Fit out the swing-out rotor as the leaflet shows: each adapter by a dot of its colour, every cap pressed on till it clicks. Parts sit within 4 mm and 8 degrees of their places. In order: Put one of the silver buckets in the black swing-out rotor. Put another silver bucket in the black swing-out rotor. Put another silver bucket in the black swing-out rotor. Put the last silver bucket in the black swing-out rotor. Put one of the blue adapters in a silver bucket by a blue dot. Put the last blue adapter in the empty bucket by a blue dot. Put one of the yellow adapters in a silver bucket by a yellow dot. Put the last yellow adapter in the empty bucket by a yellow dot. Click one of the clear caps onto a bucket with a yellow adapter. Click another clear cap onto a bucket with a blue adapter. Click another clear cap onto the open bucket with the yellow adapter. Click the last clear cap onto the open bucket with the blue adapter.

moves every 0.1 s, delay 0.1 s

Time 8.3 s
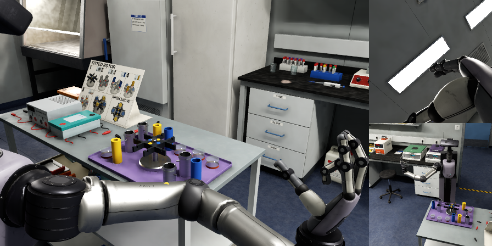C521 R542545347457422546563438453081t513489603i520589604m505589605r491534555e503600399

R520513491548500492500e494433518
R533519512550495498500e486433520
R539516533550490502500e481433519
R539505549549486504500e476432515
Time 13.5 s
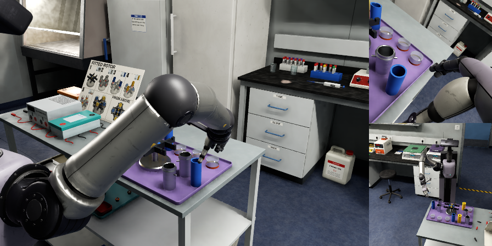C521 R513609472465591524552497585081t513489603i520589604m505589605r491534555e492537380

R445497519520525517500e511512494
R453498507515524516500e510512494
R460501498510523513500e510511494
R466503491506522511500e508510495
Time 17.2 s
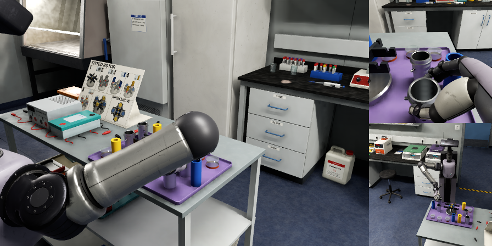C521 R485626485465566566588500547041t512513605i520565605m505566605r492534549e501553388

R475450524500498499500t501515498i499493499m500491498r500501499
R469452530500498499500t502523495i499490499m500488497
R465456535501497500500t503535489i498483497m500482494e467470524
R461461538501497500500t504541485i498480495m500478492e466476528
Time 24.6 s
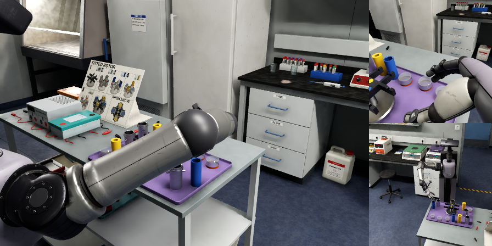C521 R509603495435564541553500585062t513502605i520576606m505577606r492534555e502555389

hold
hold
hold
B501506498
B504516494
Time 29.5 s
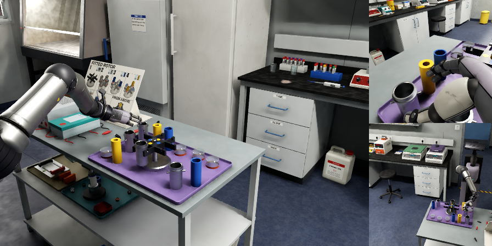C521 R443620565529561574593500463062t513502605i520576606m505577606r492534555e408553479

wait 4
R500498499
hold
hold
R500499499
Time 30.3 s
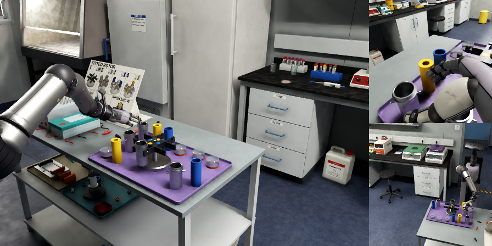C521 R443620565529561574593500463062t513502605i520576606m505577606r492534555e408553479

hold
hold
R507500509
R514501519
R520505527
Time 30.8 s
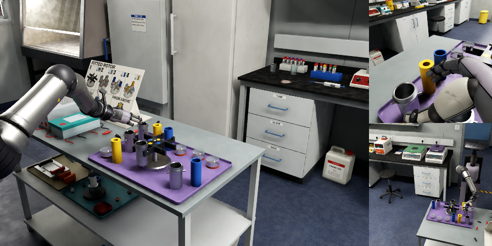C521 R444619566530560574593500463062t513502605i520576606m505577606r492534555e408554479

R522511528
R518518523
R513524516t500502500i500497500m500496500
R507524509501500499500t500510500i500489500m500488500
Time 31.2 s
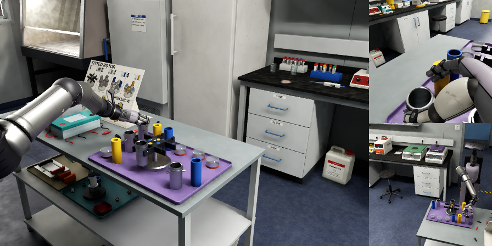C521 R451625575529561574593500463061t513502605i520576606m505576606r492534555e409568484

R503521505i500489500
R501513502t500509500i500490500
Rt500507499m500501499
Rt500511499i500494499m500492498r500500499
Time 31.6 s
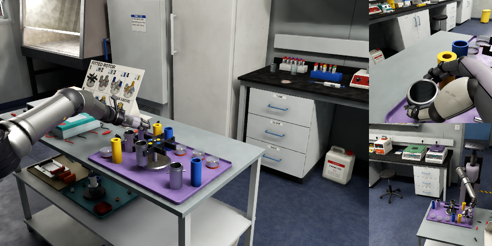C521 R452630576530560574593500463044t513510605i520565606m505567606r492534555e409573485

R499501499t501526494i499487497m500484495r500500497
Rt502537488i498480495m499478493
Rm499481494r500500498
Rt502540485i497477493m499478492r500500498
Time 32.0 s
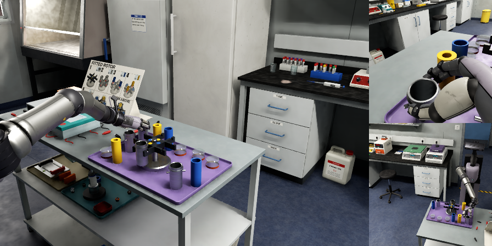C521 R452630576530560574593500463039t514513605i520564605m504564605r492534552e409573485

Rt502538487i497478494m500479493r500500498
R499499500t501532491i498482496m501482495r500500498
R499496500t500525494i498485497m501485496r500500498
R499489500t499518496i498489498m500489498r500500498
R500476498t499514497i498491498m500491498r500501498
R502462496500499500500t500510498i499494499m500493498r500501498
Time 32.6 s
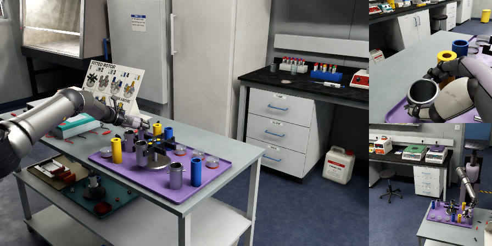C521 R451629576530560574593500463040t513511605i520563605m505564605r492534549e409573485

R505448492500497500500t500509499i499496499
R508439487500495500500t501513498i499495499m501492498r500501499
R515437479500492500500t502520497i499492499m500490498
R522441469500488500500t503530493i499488497m500486496
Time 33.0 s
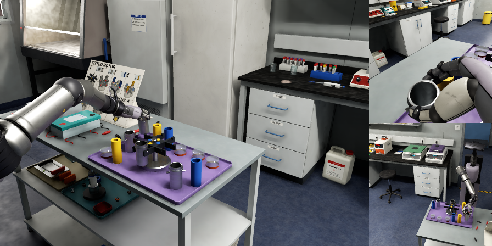C521 R453614574527560575594500466039t512511604i520561605m505563605r492536547e413557479

R530454458500484500500t504533491i498486497m500483495
R536468450500481500500t503531492m500484495
R540484444500479500500t503528493i498487497m500485495
R541497442500478501500t503524495i498489498m500487496
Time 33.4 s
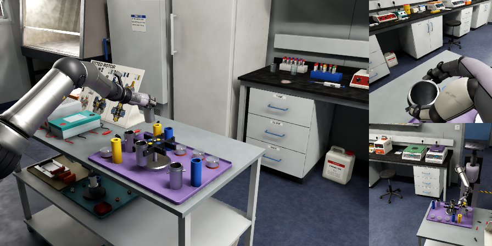C521 R461600564517560578598500479038t512512604i520561605m505563606r492536547e420545467

R539506443499478501500t502519497i499492498m500489497
R535510448499480501500t502514498i499494499m500491498
R529509456499483500500t501511499i499495499m500493498
R523507465500487500500t501510499i499496499m500494498
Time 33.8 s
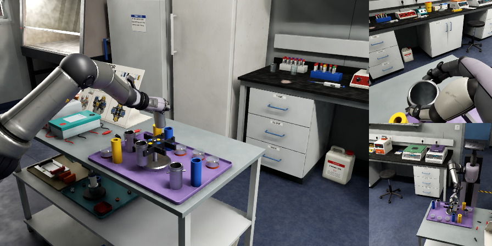C521 R474600546498560580600500502038t512511604i520561605m505563606r492536547e433541447

R515503477500491500500t502513498i499495499m500493498
Rt502520496i499493498m500490497
Rt503526494i499489497m500487496
Rt502527493i498488497m500486495
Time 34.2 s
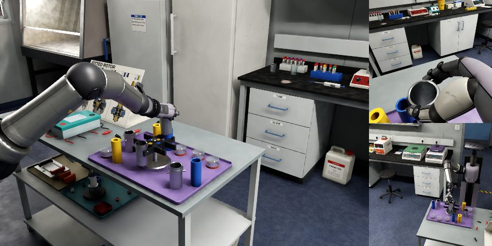C521 R480602537488560579599501515039t513511604i520561605m505563605r492536547e439543436

Rt502528493i498487497m500484495
Rt502526494m500485495
Rt502524495i499488498m500486496
R499500501499502502500t501522496i499490498m500487497
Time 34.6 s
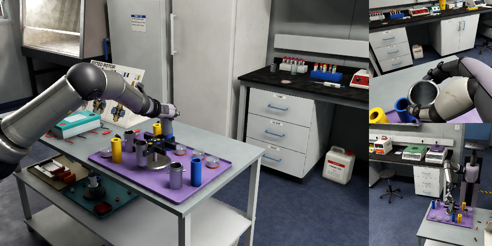C521 R480602537488560579599501515038t513512604i520561605m505563605r492536547e439543436

R499501501498504505500t501519497i499491498m501489497
R500502501497505506500t501516498i499493499m501490498
R500502501497505507500t501513498i499494499m500492498
R500505501498504505500i499495499
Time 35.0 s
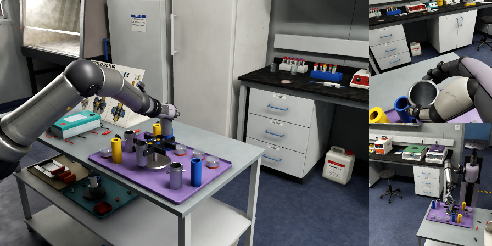C521 R480603537488561578599505512038t513511605i520561605m506563606r492536547e437541439

R500508500t501513499m500492498
R499514500t501517497i498493498m500490497
R499518500t502521496i498491498m500489496
R498525500t502524495i498490498m500487496
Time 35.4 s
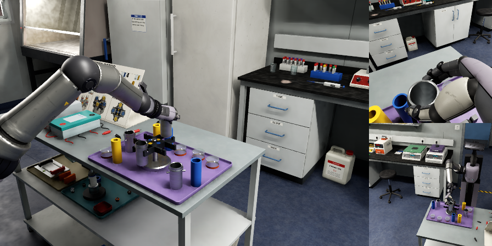C521 R481606537488562577599509508038t513511604i520561605m505563606r492536547e436542442

R499528500t502525495i499489498
R498529500t502524495
R499525499t502523495
R499519499t502521496i498491498m500488496
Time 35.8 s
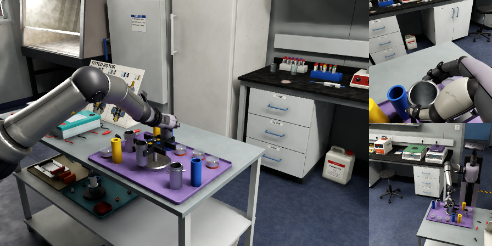C521 R481614537488562577599509509038t513512605i520561605m505563606r492536547e441548441

R498513500t502520497m500489497
R499509500t502518497i499492498
R499507500m501490497
R499505500t501517497i499493498
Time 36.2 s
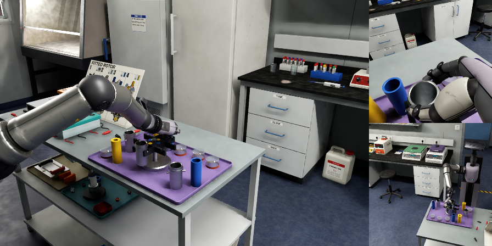C521 R481620537488562577599509508038t513511605i520561605m505563606r492536547e444553441

hold
Rt501518497m500490497
Rt501521496i498491498m500489496
Rt502524495i498490498m500488496
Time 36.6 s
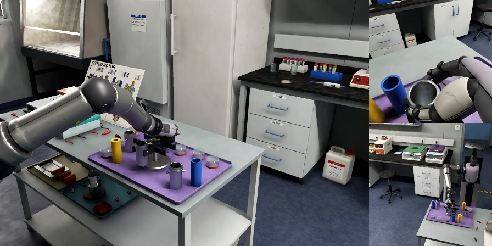C521 R481621537488562577599509508038t513511604i520561605m506563606r492536547e444553441

Rm500487496
Rt501518497i499492499m500490498
Rt500506499i500497499m500497499
Rt500499500i500501500m500501500
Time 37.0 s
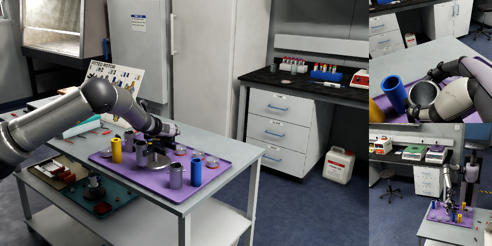C521 R481621537488562577599509508038t513511604i520561605m506563606r492536547e444553441

Rt500498500i500502500m500502500
Rt500497500i499503500m500503500
Rt500496500i500504500m500504500
Rt500494500i500509500m500508499r500499504
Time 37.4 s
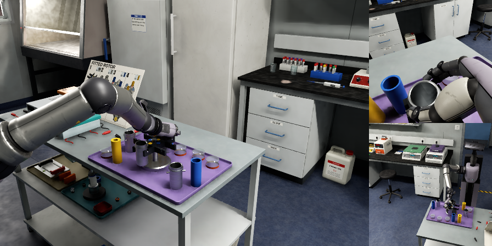C521 R481621537488562577599509508045t512508604i520564605m505566606r492536547e444553441

Rt500497500m500506499
Rt501500500r500499505
Rt500502500i500502500r500499504
R498497500t500497500i500505500m500504500r500499504
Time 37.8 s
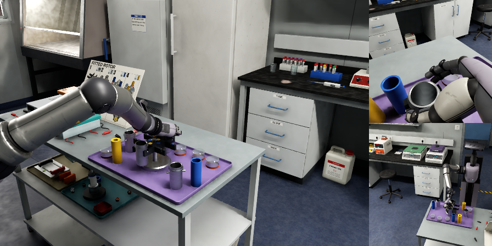C521 R481621537488562577599509508055t513504604i520571605m505573605r492535551e444553441

R494489501500502499500t500497500
R487479502499505499500
R475474505498511499500
R464475507496517499500
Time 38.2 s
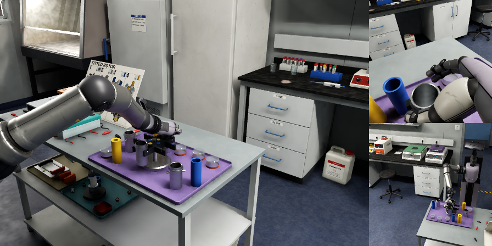C521 R479618538490562578599509506061t513503604i520576605m506577605r492534555e441549442

R456482509495521498500
R453488509494522498500
R452494509494523498500
R452498510494523499500
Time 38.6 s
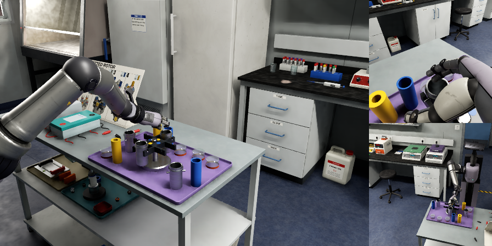C521 R467612541508566575598507484062t513502604i520576605m506577605r492534555e429540452

R451501510494523499500
R451503510494523500500
R451504510494523500500
R451505511494523500500
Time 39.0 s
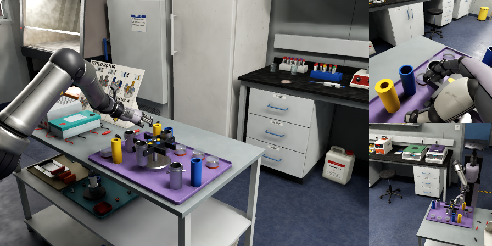C521 R454612543524570568592505462062t513502604i520576605m506577605r492534555e420539461

R451507511494523501500
R452508511494523501500
R454509510494521502500
R460508509495518502500e478529528
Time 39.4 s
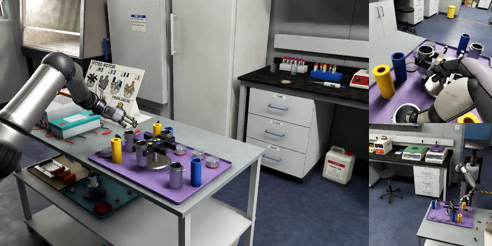C521 R440614546540574555580502440062t513502604i520576605m506577605r492534555e409544473

R472505506497513501500e487522518
R484503503
hold
hold
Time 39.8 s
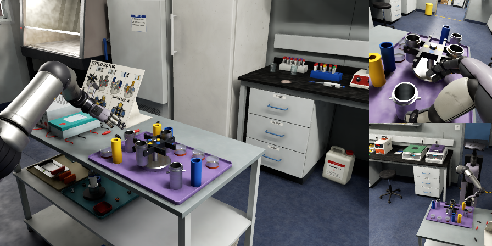C521 R430617548547577544568500427062t513502604i520576605m506577605r492534555e403552480

R499499499500500500500
hold
R502499500
R510501504e507508501
R520505508e513516503
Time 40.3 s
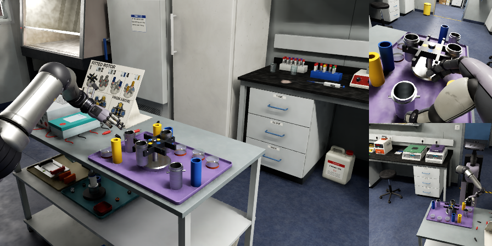C521 R430617548547577544568500427062t513502604i520576605m506577605r492534555e404553480

R527513511e515523505
R528521512
R522527509
R514529506t500505500i500495500m500496500
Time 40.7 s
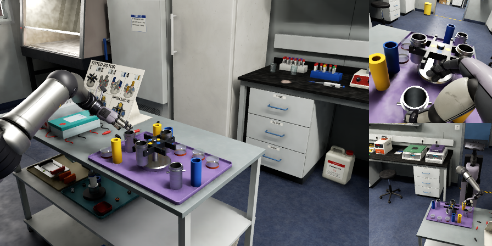C521 R438621551547577544568500427062t513502604i520576605m506577605r492534555e407558481

R507526503t500513500i500487500m500488500
R503520501m500488500
R501512500t500503500i500498500m500499500
Rt500505500i500499500m500499500r500500499
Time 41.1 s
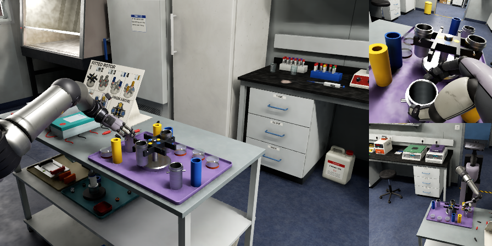C521 R441629553547577544568500427042t514512605i520565605m506568605r492534555e408565483

Rt498507499i499498499m500497499
Rt499509499i499496500m500495499r500500498
Rt500510499i499495500m500495499
Rt500511499i499494500m500495500r500501498
Rt500512498m500494499
Rt500513498i499493499
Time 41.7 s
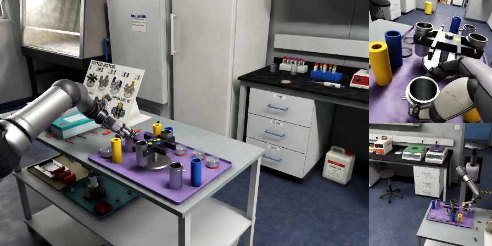C521 R441630553547576544568500427042t513512604i520566605m505568605r492535552e408566484

R499500500t500515498i499492499m500492499r500500499
R499496500
R500489499t501517497i499491499m500492498
R501476498500501500500
R502463496500502500500t502520496i498489498m500490497r500500499
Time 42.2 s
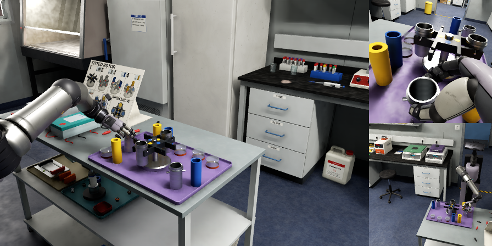C521 R441628553547577544568500427041t512513604i521566605m505566605r492535552e408564483

R505451492500504500500
R509445487500506500500t502522495i498488498m500490498
R515444480500510500500t502523495m500490498
R521449473500513499500t502525495i499487498m500489498r500500499
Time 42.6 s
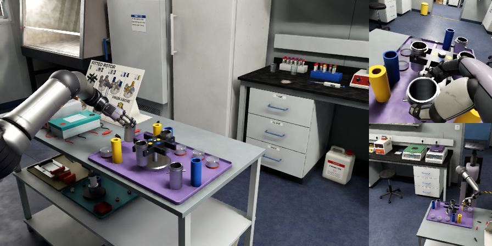C521 R444612549550577541564500423040t512513604i520566605m505566605r492535551e410556479

R525460468500516499500t503525494m500488497
R527472466500518499500t503527494i498486498
R525486469500517499500t503528492i498485497m500487496r500501499
R520496474500514500500
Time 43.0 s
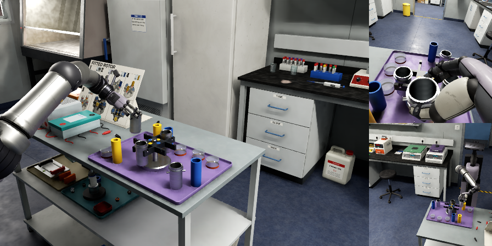C521 R451602541556576533551500414040t512513605i520566605m504566605r492535550e413551475

R513501483500509500500t503529492i498484497m501486496
Rt503530491i498483497r500500499
Rt504531490i498483496
Rt504532490m500485496r500500499
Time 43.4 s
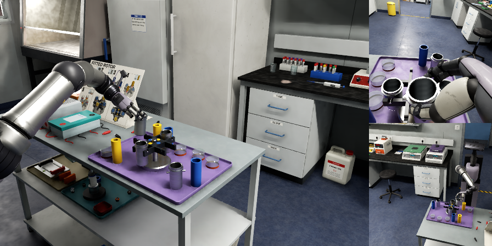C521 R456602535559576527542500409040t512514604i521565605m505566605r492535548e416550473

Rt503529491m500486496r500501499
Rt503527493i497485497m500487497
Rt503524494i497487498m500489497
R498500500501500498500t503523495i498488498m500490497r500500499
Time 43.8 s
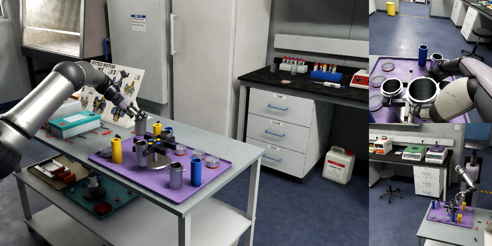C521 R456602535559576527542500409040t512513604i520565605m505566605r492536548e416550473

R498501500503500496500t503522495
R498503499504499495500m500491498
R498503499505499494500
R498503499505499494500t502525494i498486497m500489497
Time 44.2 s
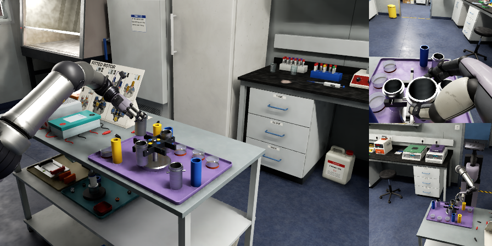C521 R456603535562573530543501410040t513513604i520566605m505566605r492536547e415550473

R497504499505500494500t502528493i498484497m501487497
R498506499t502529492m501487496
R498510499
R499515499t503528492
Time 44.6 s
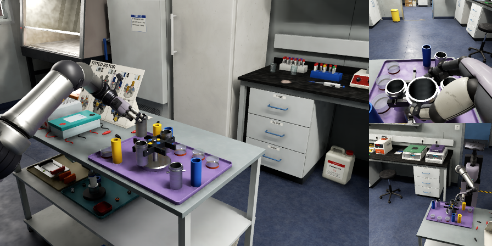C521 R456605535566568533543503410040t513513604i521565605m505566605r492536547e415550473

R499519500
R499524500
R499528500
R499529499t503527493i497485497m500488497
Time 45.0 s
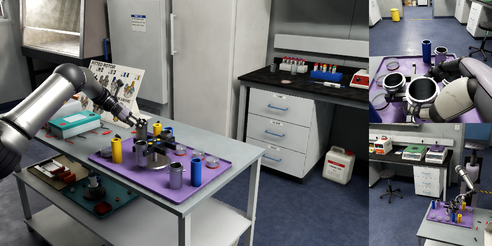C521 R456612535566568533543503410040t513513604i521565605m505566605r492536547e416553475

R499526499
R499520499
R498515499t502526493i498486497m500489497
R499510500
